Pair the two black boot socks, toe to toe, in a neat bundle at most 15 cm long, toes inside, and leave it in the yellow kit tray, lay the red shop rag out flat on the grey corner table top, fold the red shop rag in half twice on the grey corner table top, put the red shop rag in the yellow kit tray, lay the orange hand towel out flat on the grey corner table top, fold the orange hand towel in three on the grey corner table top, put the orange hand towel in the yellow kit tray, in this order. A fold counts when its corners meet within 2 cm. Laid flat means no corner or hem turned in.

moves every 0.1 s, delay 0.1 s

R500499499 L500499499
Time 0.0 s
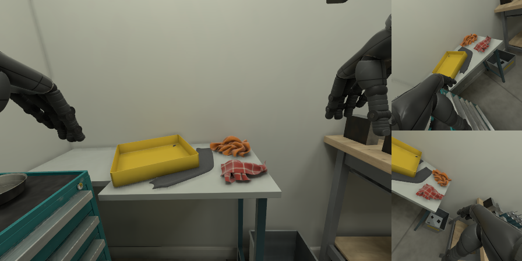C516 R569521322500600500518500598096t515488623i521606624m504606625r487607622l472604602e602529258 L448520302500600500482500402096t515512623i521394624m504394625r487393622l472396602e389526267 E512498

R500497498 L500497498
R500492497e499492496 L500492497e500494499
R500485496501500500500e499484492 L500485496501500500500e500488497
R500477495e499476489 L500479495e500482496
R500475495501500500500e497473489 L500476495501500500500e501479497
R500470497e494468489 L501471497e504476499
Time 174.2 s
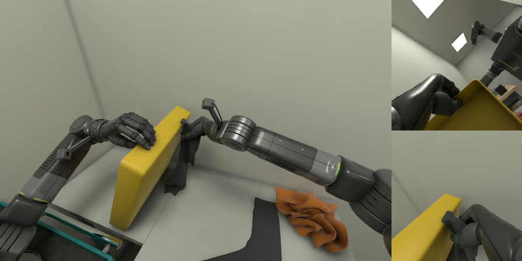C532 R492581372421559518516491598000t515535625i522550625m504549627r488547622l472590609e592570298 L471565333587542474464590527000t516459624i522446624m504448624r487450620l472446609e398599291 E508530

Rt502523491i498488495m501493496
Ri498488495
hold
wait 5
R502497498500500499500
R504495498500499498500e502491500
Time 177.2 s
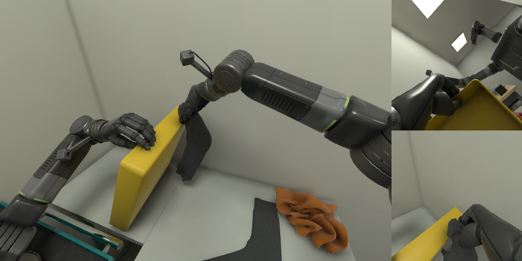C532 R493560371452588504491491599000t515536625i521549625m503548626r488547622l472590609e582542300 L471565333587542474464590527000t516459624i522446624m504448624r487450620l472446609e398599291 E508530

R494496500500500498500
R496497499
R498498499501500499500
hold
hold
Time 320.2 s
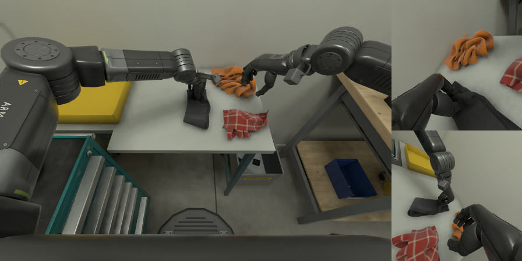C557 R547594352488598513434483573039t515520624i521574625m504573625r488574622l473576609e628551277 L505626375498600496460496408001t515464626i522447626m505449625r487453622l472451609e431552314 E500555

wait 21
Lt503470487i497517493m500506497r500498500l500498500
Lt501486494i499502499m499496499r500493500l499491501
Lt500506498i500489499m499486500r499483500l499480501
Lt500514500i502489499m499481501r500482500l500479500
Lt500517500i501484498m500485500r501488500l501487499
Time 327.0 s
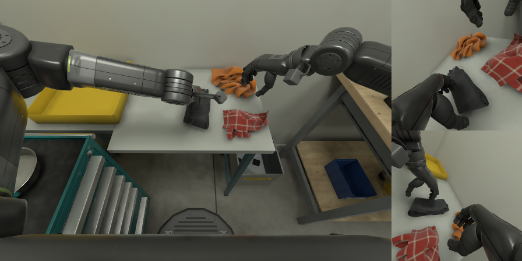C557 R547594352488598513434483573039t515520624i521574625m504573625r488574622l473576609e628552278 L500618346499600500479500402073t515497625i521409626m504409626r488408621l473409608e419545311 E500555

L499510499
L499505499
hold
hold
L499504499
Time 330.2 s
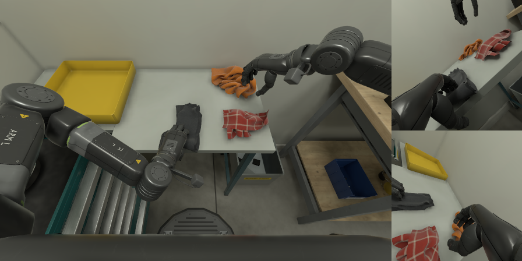C557 R547593352489598513434483573039t515520624i521574625m504573625r488574622l473576609e628551278 L490633321509590543481544412072t515497625i521410625m504410625r488409621l473410609e413571307 E500555

L500498496t500496500i500505500m500505500r500505500l499499499
L500498497t500496500i500505500m500505500r500505500l499497498
L500498497t500496500i500505500m500505500r500505500l499497498
L500498497t500496500i500505500m500505500r500505500l499497498
L500498496t500496500i500505500m500505500r500505500l499496498
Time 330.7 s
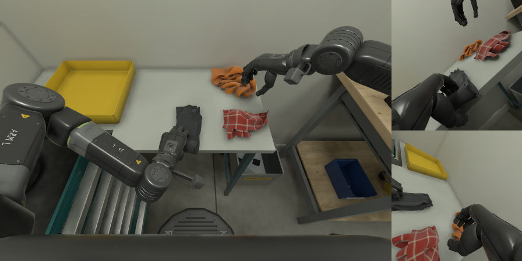C557 R547593352489598513434483573039t515520624i521574625m504573625r488574622l473576609e628551278 L491633320509590543481544412059t515490625i521416625m504416626r488417621l473418611e414571307 E500555

L500498496t500496500i500505500m500505500r500505500l499492498
Lt500496500i500505500m500505500r500505500
L500498497t500496500i500505500m500506500r500505500
L500498497t500496500i500505500m500506500r500505500
L500498496t500496500i500505500m500506500r500505500
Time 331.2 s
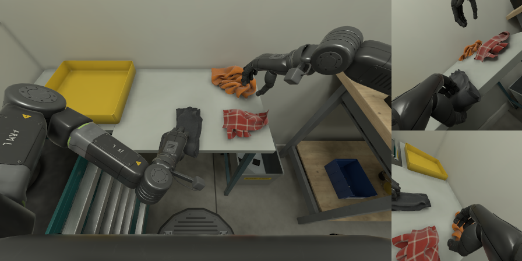C557 R547593352489598513434483573039t515520624i521574625m504573625r488574622l473576609e628551278 L491632319509590543481544412046t515484625i521423626m504423626r488426621l472410609e414572307 E500555

L500498497t500496500i500505500m500506500r500505500
L500498497t500496500i500506500m500506500r500505500
L499497497t500496500i500506500m500506500r500505500
L499497496t500496500i500506500m500507499r500505500
L498496496t500496500i500506500m500507499r500505500
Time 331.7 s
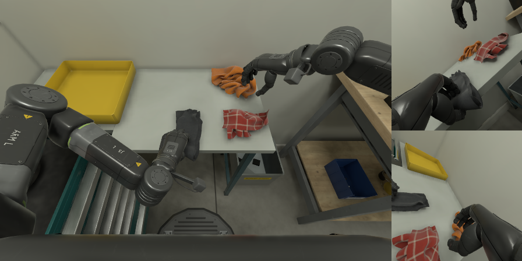C557 R547593352488598513434483573039t515520624i521574625m504573625r488574622l473576609e628551278 L491631318509590543481544412034t515479625i521430626m504429626r488433621l472410609e415572307 E500555

L499496497t500495500i500506500m500506500r500505500
L498496497t500495500i500507500m500506500r500505500
L499496497t500495500i500507500m500506500r500505500
L498496497t500495499i500507499m500507499r500505500
L499495497t500495499i500508499m500506499r500505500
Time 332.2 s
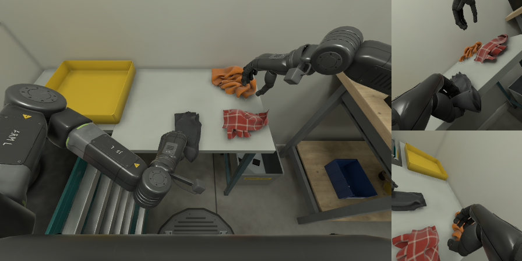C557 R547593352488598513434483573039t515520624i521574625m504573625r488574622l473576609e628551278 L491630317509590543481544412019t515473625i521439626m504438626r488441622l472410609e414572307 E500555

L498495497t500495500i500507500m500506500r500505500
L499495497t500497500i500506500m500505500r500505500
L498496497t500496500i500507499m500505500r500505500
L499497497t500495500i500508498m500506500r500505500
Lt500494500m501506500r500505500
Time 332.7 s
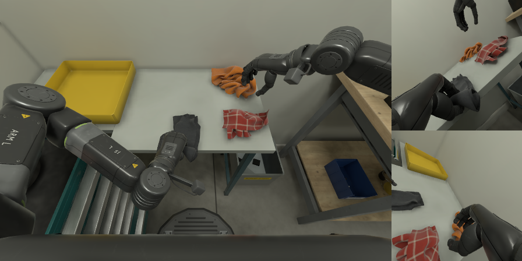C557 R547593352489598513434483573039t515520624i521574625m504573625r488574622l473576609e628551278 L491628316509590543481544412007t515469625i521447626m503447626r488449622l472410609e414572307 E500555

L499498498t500497499i499504499m501502499
Lt501484495i498510496m501505497
Lt502473490i498515493m500508495
Lt503466486i498519491m500510495l500501500
Li498517492
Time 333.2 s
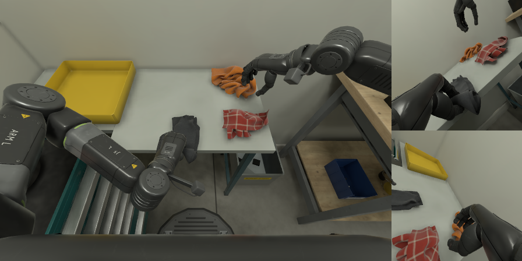C557 R547593352489598513434483573039t515520624i521574625m504573625r488574622l473576609e628551278 L491627315509590543481544412004t515469625i522451625m503450625r488452622l472410609e414572307 E500555

hold
Ll500502500
hold
L499497501499499500500e502495502
L499493503497498501500l500502500
L500485508494496501500
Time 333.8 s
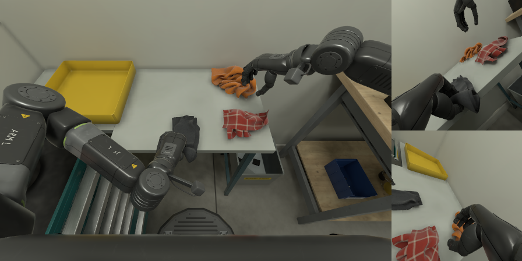C557 R547593352489598513434483573039t515520624i521574625m504573625r488574622l473576609e628551278 L491627315509590542482543412003t515467625i521449626m502450625r488453622l472413609e415570307 E500555

L501477513490494502500
L501473521486493502500l500501500e494472502
L500473528484492502500l500502500e492466502
L500478535483492502500
L501487539484492501500
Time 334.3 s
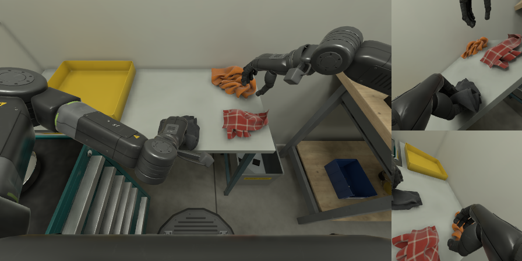C557 R547593352488598513434483573039t515520624i521574625m504573625r488574622l473576609e628551278 L491618323503596527489527404003t515467625i521449626m502450625r488453622l472416609e413561308 E500555

L501497539485492501500l500501500
L500507537487492500500
L500513532488494500500l500501500e507500503
L499516526490496499500l500501500
L499514519493497500500l500501500
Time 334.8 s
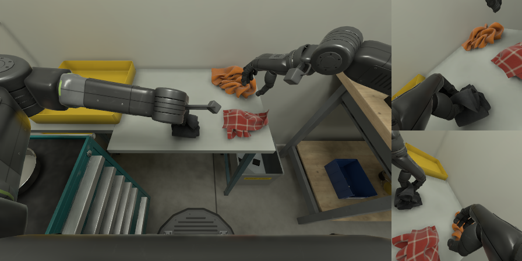C557 R547594352489599513434483573039t515520624i521574625m504573625r488574622l473576609e628551277 L491618340500600503501503400003t515467625i521449626m502450625r488453622l472418609e413556309 E500555

L499510511495498500500l500501500
L500505506l500501500
Ll500501500
L499500499l500502500
hold
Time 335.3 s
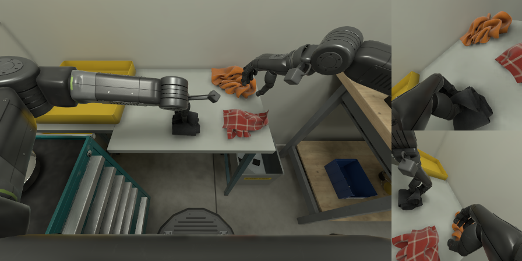C557 R547594352489598513434483573039t515520624i521574625m504573625r488574622l473576609e628551277 L492623345500600495504495400003t515467625i521449626m502450626r488453622l472419609e415558309 E500555

hold
Lt504469487m503508496l500501500
Lt503479492i499510496m502502498r499494500l500502500
Lt501497498i500492500m500487501r499485501l500503500
Lt500510500i500483501m500482501r499478500l500503500
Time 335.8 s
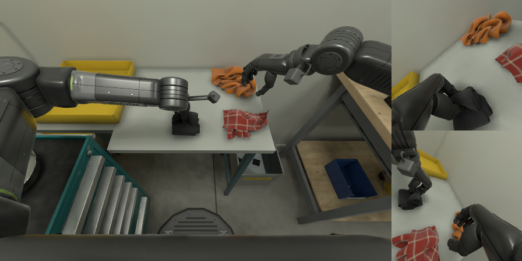C557 R547594352488598513434483573039t515520624i521574625m504573625r488574622l473576609e628551277 L491623345500600495504495400004t515467624i521448626m504448626r487450622l472422609e415558309 E500555

Lt500514500i500480499m501485499r501483500
Lt500515500i500483498m501487498r501492499
Lt500506500i500493499m500494499r500495499
Lt500501500i500499500m500497500
Lr500497500
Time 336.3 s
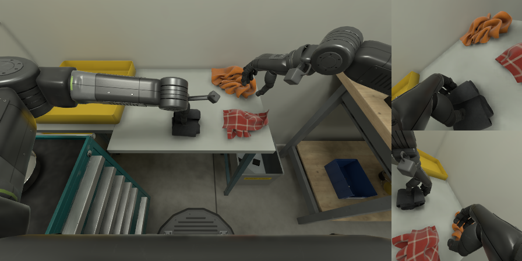C557 R547594352488598513434483573039t515520624i521574625m504573625r488574622l473576609e628551277 L491623345500600495504495400038t515480624i521426625m504427625r487429621l472424609e415558309 E500555

hold
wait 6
L499499502502500500500
L499498505504500500500
L500498511508500500500
L501497516510500500500
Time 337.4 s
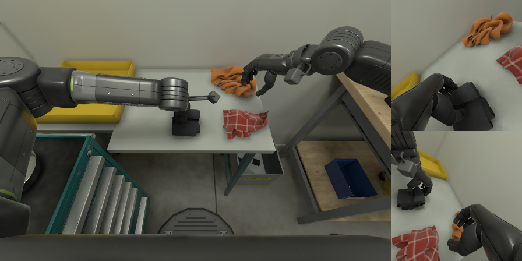C557 R547594352489598513434483573039t515520624i521574625m504573625r488574622l473576609e628551277 L491622347500600498504498400037t515479624i521427625m504428625r488427622l472425609e415558309 E500555

L501495519511500500500
L500491520510500500500
L500484515507501500500
L499478509e498487500
L497474497500504500500e493482498
